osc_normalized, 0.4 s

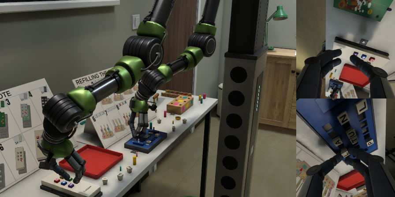R 240 264 44, -8 35 -93, -91 36 21, 5, tips 0 -14 145, 12 13 147, -12 5 146. L 202 703 92, -11 -32 -94, 97 15 -17, 18, tips 0 18 146, 12 -17 147, -12 -17 147. Base. Camera -381 1338 604, 44 -84 -31, -88 -47 1

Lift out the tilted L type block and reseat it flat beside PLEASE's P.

[-0.001, 0.001, -0.015, 0.000, 0.000, 0.000, 1.00, 0.000, 0.000, 0.000, 0.000, 0.000, 0.000, 0.000, 0.000, 0.000, 0.000, 0.000, 0.000, 0.000, 0.000, 0.000, 0.71, 0.000, 0.000, 0.000, 0.000, 0.000, 0.000, 0.000, 0.000, 0.000, 0.000, 0.000, 0.000]
